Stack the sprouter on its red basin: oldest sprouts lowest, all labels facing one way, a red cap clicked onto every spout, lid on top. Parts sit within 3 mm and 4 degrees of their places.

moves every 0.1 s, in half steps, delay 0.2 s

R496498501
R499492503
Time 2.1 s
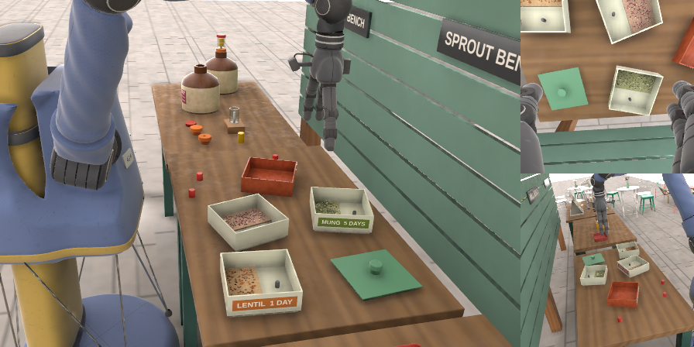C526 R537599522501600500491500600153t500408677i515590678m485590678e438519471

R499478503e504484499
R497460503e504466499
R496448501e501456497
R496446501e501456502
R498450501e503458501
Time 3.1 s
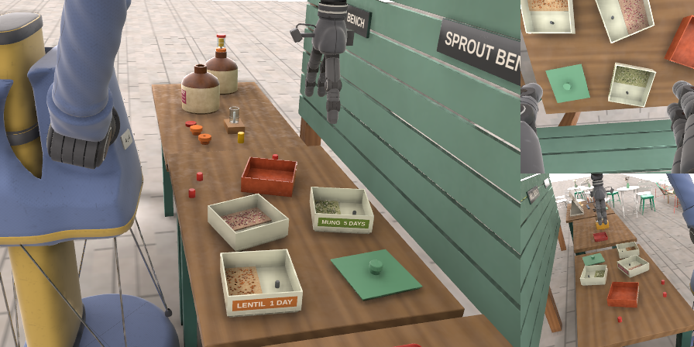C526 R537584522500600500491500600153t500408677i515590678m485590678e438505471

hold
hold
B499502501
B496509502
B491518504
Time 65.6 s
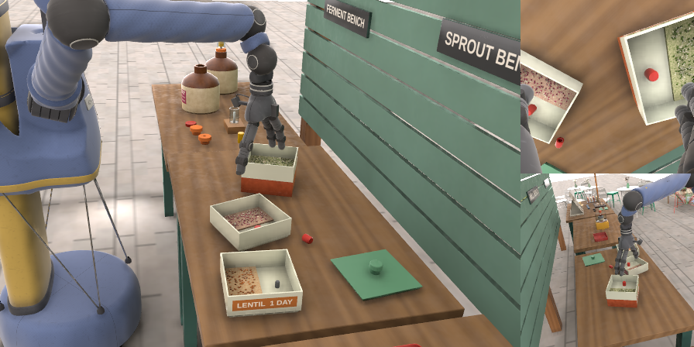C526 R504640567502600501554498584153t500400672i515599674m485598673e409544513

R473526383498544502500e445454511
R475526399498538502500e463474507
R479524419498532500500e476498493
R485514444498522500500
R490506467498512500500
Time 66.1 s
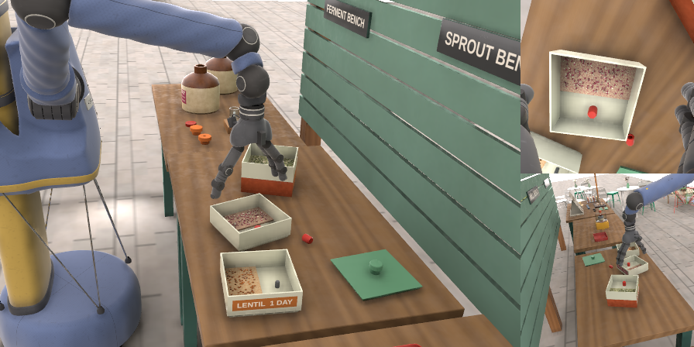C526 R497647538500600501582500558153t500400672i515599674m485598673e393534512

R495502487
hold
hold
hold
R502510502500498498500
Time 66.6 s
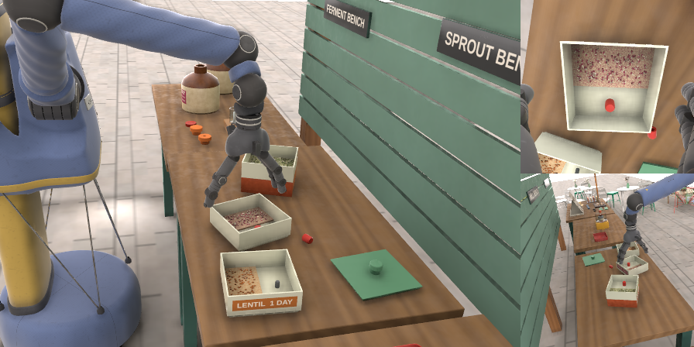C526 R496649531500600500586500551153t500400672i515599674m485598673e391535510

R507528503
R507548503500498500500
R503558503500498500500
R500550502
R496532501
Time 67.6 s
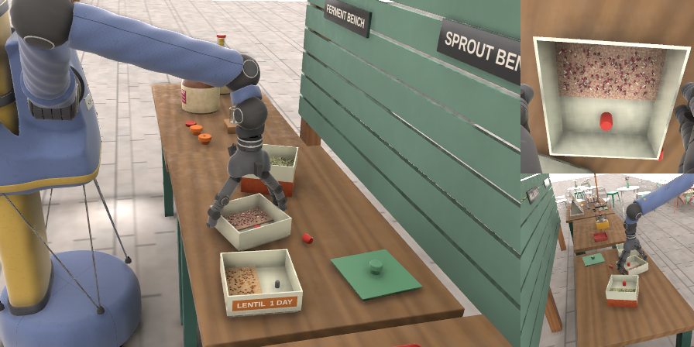C526 R498663531500600500585500553153t500400672i515599674m485598673e395543507

hold
Rt500508505i500495503m500495503
hold
Ri500495503m500495503
Rt500503501i500495502m500495502
Rt500502500i500494502m500495502
Rt500502500m500496501
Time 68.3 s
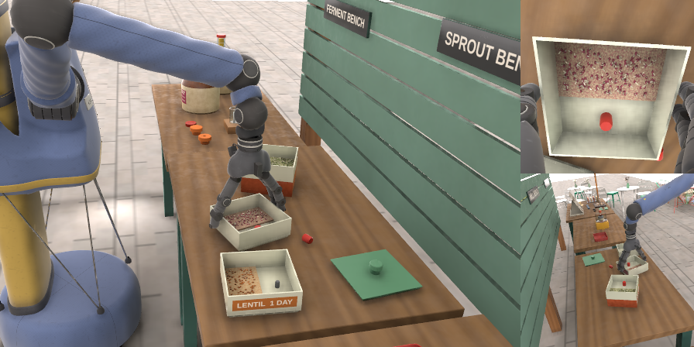C526 R498663531500600500585500552153t500407676i515594676m485594676e395543507

Rt500502500i500494501m500493501
Rt500504500i500495500
Rt500505500i500500499m500498500
Rt500504500i500502500m500502500
Rt500501501i500497501m500497501
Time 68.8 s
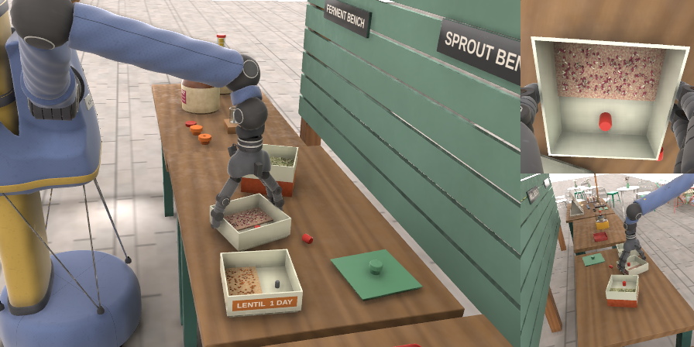C526 R498663531500600500585500552152t500411677i515585678m485585678e395543507

Rt500506503i500491502m500492502
Rt500513504i500487503m500487503
Rt500515504
R498488502500498500500t500516504
R499474504500496500500i500489503
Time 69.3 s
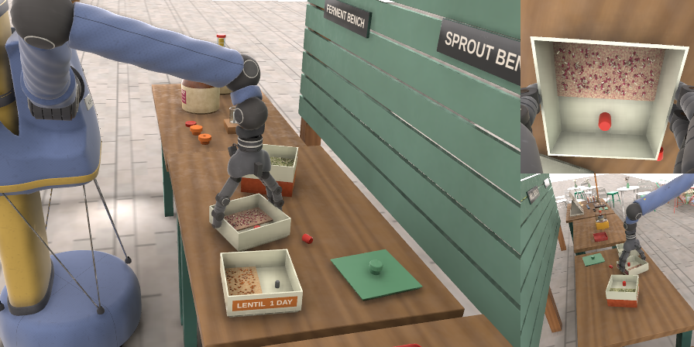C526 R498663531500600500585500552147t500414677i515583678m485583679e395543507

R501454514500480500500t500514504m500489503
R505436532500454498500t500513503
R509424549500432498500
R513426565500418500500e514436560
R515428573500412500500e520434569
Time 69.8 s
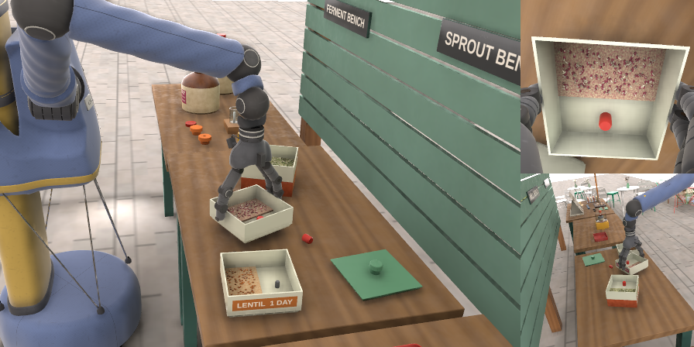C526 R498655534500600500575500566146t500415678i515584678m485584678e394537510

R517432576500412500500e521454555
R516438578502412500500e525476535
R516448580502414500500e531498520
R518460586502414500500e536496524
R520474594500412500500e547504524
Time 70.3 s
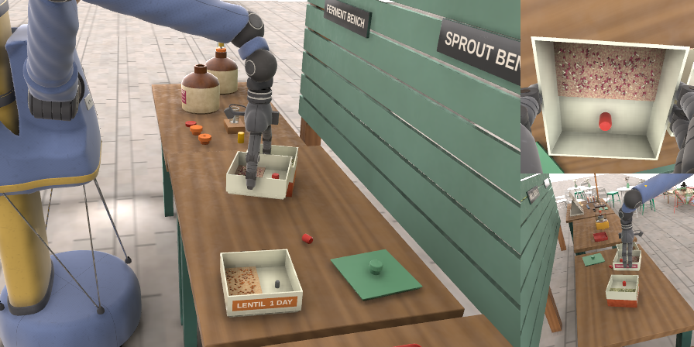C526 R503638553500600500508500600146t500415677i515584678m485584678e398523525

R520482596500412500500e548498532
R520488598502412500500e553508525
R520490596502414500500e553510525
R518492594502414500500e554516522
R515492585502424500500e546506529
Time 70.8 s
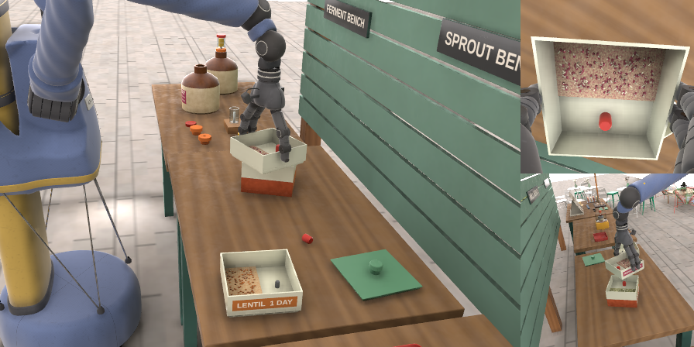C526 R508632576500600499434501575146t500415677i515584678m485584678e408521533

R514492569502438500500e542512521
R510494551502454500500e535516510
R506496534502472500500e524514505
R501496520502486500500
R498494511502494500500
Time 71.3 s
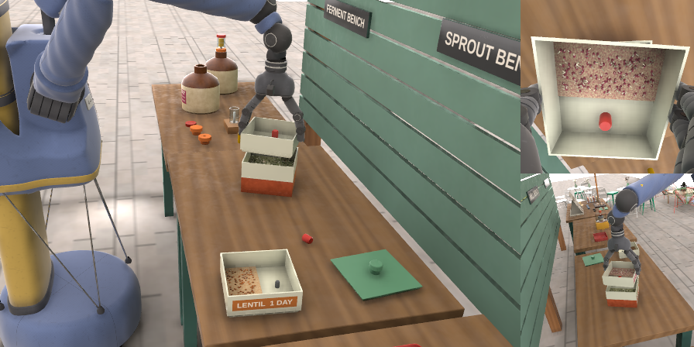C526 R513632596500600499402500522146t500415677i515584678m485584678e419523540

R497494505
hold
hold
hold
hold
R496504493
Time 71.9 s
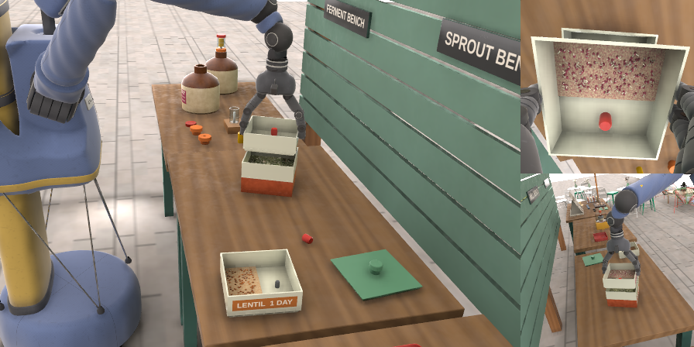C526 R514632599500600500401500515146t500415677i515584678m485584678e421523541

R496512484
R494520483
R495522489
R495518497
R498512500
R496508501
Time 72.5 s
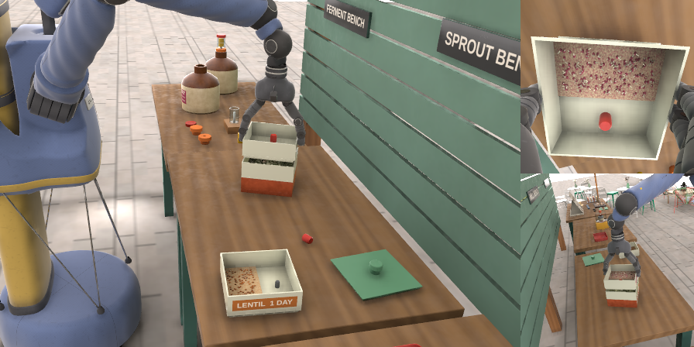C526 R513636596500600501401500515146t500415677i515584678m485584678e421526538

R496508501
R496508501
R498506502
R498502502
hold
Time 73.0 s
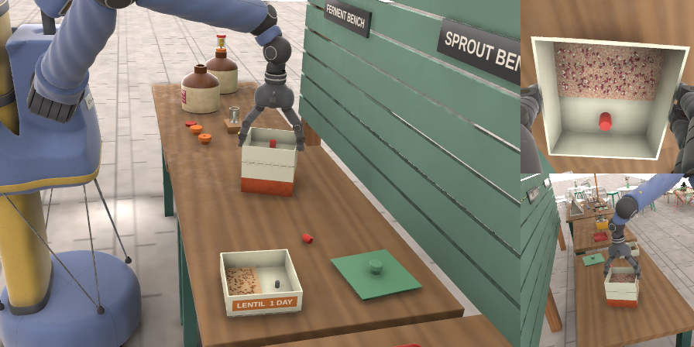C526 R513640596500600500401500515146t500415677i515584678m485584678e422527537

hold
R498498500500500500500t500507502i500494502m500494502
Rt500499500i500500501m500500501
Rt500499500i500501500m500501500
Rt500498500i500502500m500502500
Rt500497500i500503500m500503500
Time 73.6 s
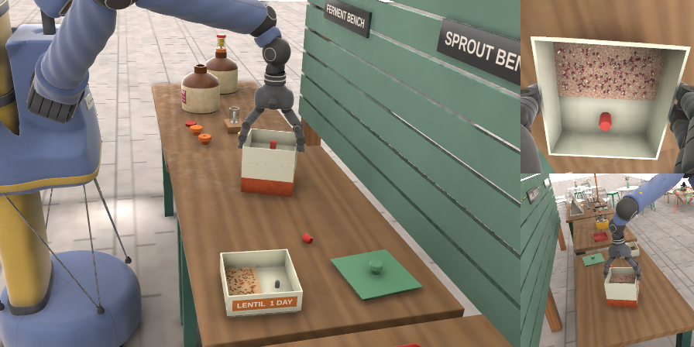C526 R513641596501600500401501515148t500414677i515585678m485585678e422527537

Rt500493499i500508498m500508498
Rt500488495i500511495m500511495
hold
Rt500495497
hold
hold
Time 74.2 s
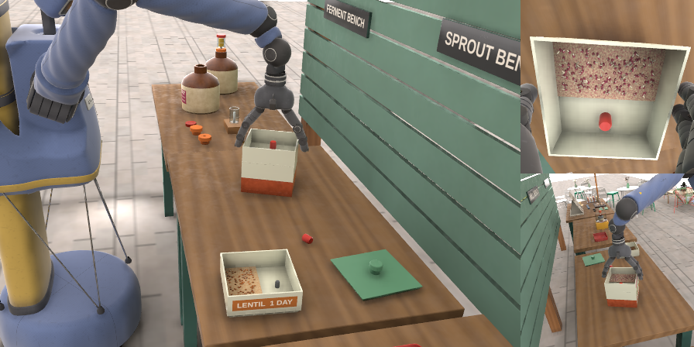C526 R513641596500600500401500515153t500402673i515596674m485596675e422527537

hold
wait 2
R497490503
R497480503
R498464500
R498448500
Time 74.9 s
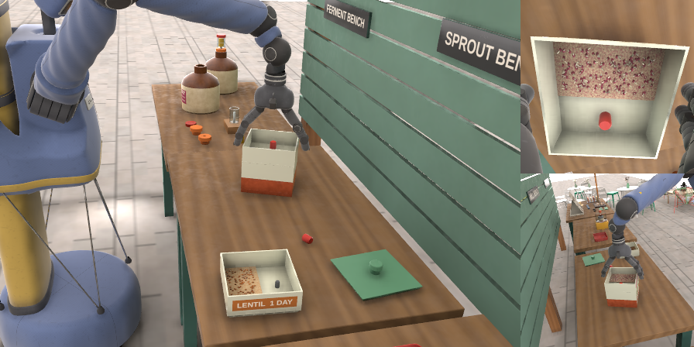C526 R513640596500600500401500515153t500400672i515598673m485598673e422527537

R498448502
R498460502
R496478501
R498490500
hold
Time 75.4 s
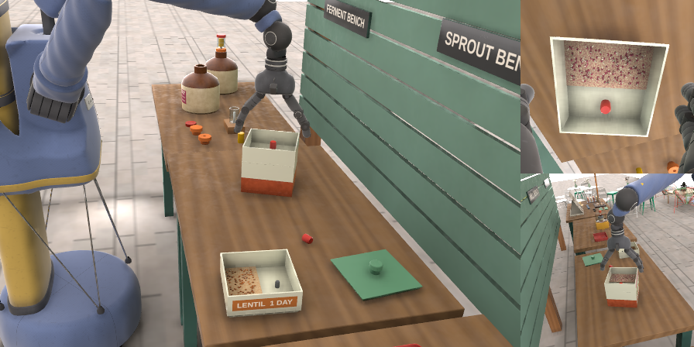C526 R513630596500600500401500515153t500400672i515598673m485598673e418523539

hold
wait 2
Rt500502502i500498502m500498502
Rt500505503i500495503m500495503
Rt500507504i500493504m500493504
Ri500494503m500494503
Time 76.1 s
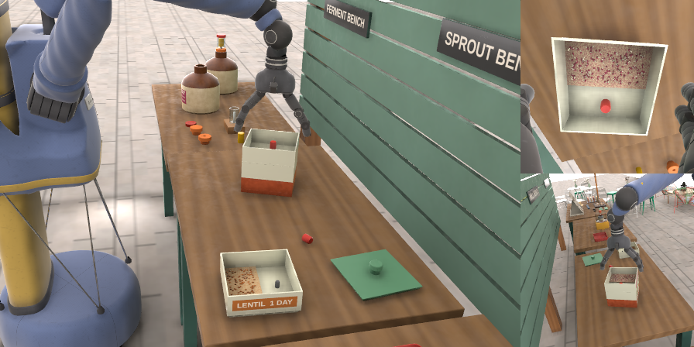C526 R513629596500600500401500515153t500401673i515598674m485598674e418522540

hold
hold
Rt500501500
hold
R501498494500496500500t500508500i500490501m500491501
R505498478500490500500t500512500i500487500m500487500
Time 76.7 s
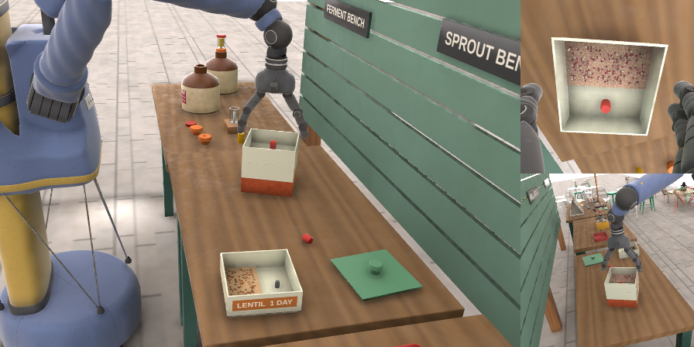C526 R513629596500600500401500515153t500408677i515591678m485591678e418522540

R513498450500480500500t500511500i500488500m500488500e502510489
R524500418500464502500t500509499i500489499m500490499e499510488
R531510392498450502500t500506500i500488500m500489500e502508491
R536520381498444500500t500506500i500488500m500488500e507508496
R537532377498440500500t500506500i500488500m500488500
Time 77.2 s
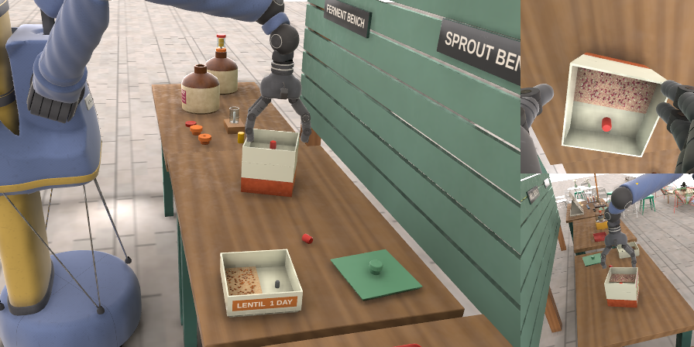C526 R517630582499600501400499495128t500423677i515573678m485574678e417523538

R537538377498440500500t500507500i500488500m500488500e524526490
R538542378496440501500t500508500i500488500m500488500e532540480
R536546379496440501500t500509500i500488500m500488500
R535546377496440501500t500509500i500488500m500488500
R534542381496442499500t500509500i500488500m500488500
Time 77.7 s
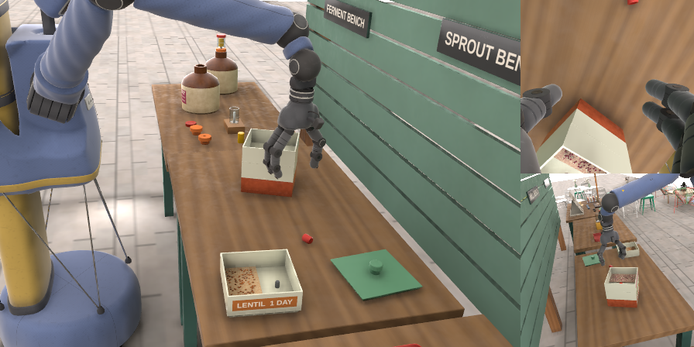C526 R528640550497600499417497444099t500434677i515554678m485555678e421528535

R533538392496446499500t500510500i500488500m500488500
R526532410498454498500t500510500i500488500m500488500
R519524432498466498500t500510500i500488500m500488500
R511512457498480498500t500511500i500489500m500488500
R505504478498490498500t500512500i500495500m500495500
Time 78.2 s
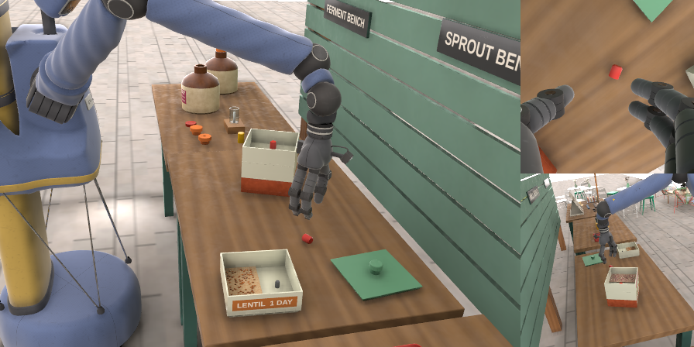C526 R536651522497600497452495413066t500449677i515536678m485537678e429532537

R502498491t500512500i500496500m500495500
Rt500513500
Rt500502500m500498500
Rt500505498i500495499m500494499
Rt500502499i500499500m500499500
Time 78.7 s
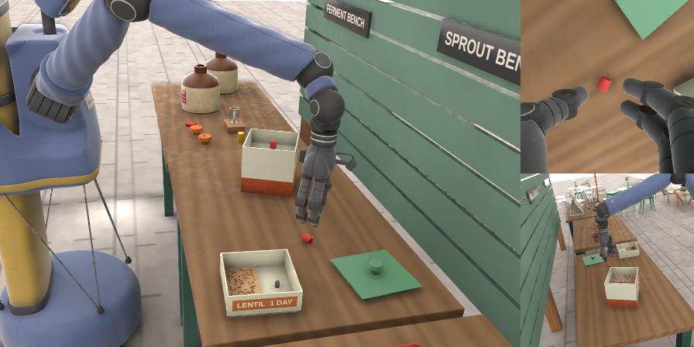C526 R538653517497600495458495410038t500467677i515527678m485527678e431534538

R498502502t500508498i500496499m500496499
R498512502t500503501i500501501m500502501e512522489
R498528502t500502500i500498500m500499500
R498544502500498500500t500500501i500502500m500502500
R500552502i500502500
